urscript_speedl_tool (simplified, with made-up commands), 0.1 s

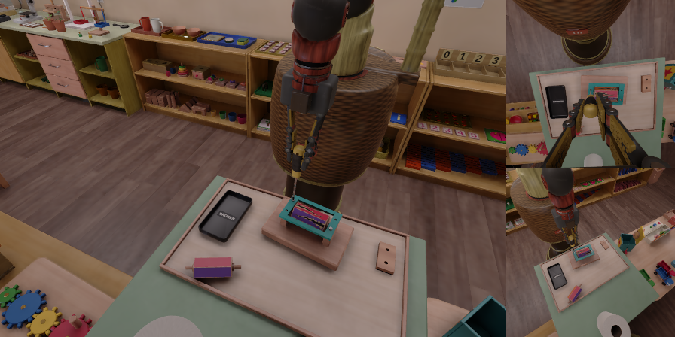R 100 376 484, -1 100 1, 88 1 -47, 24. Camera 1312, 0 65 76, 100 0 0

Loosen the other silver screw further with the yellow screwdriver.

speedl(in_tool([0.002, -0.008, 0.000, -0.01, 0.00, -2.18]), a=5)
rq_move(226)
